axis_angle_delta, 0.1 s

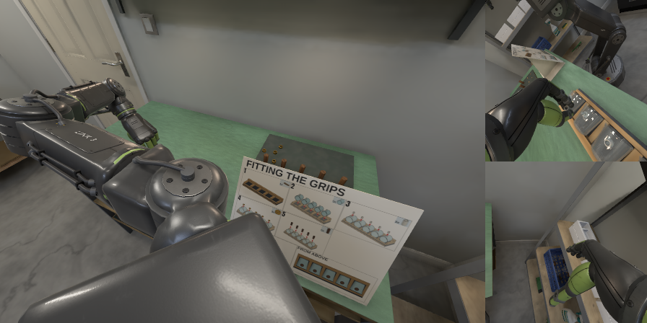R 504 -189 506, 0 0 -100, 100 0 0, 96, tips 15 -12 123, 21 106 124, 4 106 125, -13 107 122, -28 104 102. L -67 639 168, 4 0 -100, -42 91 -2, 3, tips 15 -37 124, 24 -53 126, 6 -57 125, -10 -42 56, -22 -42 51. Base. Head 66 46. Camera 52 76 613, 28 63 -72, 91 -41 0

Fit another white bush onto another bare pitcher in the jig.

right position: 0.0 0.0 0.0
left position: -0.4 0.1 -0.8; rotation: 0.11 0.97 -0.22 1.9; gripper: 0.0; thumb: 0.1 -1.0 -0.3; index: -0.1 0.5 -0.2; middle: 0.0 0.6 -0.3; ring: 0.0 0.0 0.0; little: 0.1 0.0 0.0
base: 0.0 0.0 0.0
head: -0.1 0.0
